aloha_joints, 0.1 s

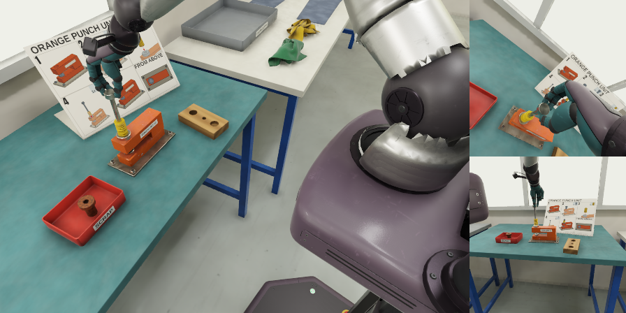R joints 24 60 46 84 101 -25 -132, 690 80 248, 0 2 -100, 98 19 0, 18, tips 15 29 124, 24 65 126, 6 59 124, -10 43 56, -22 42 51. Torso joints 918. Camera 68 396 683, 41 -55 -72, -79 -62 2
[0.424, 1.048, 0.796, 1.460, 1.766, -0.432, -2.306, 0.18, 0.015, 0.029, 0.124, 0.024, 0.065, 0.126, 0.006, 0.059, 0.124, -0.010, 0.043, 0.056, -0.022, 0.042, 0.051, 0.918]

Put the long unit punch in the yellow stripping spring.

[0.419, 1.056, 0.783, 1.460, 1.749, -0.419, -2.288, 0.03, 0.017, 0.046, 0.119, 0.022, 0.052, 0.122, 0.006, 0.054, 0.122, -0.010, 0.043, 0.056, -0.021, 0.041, 0.052, 0.918]
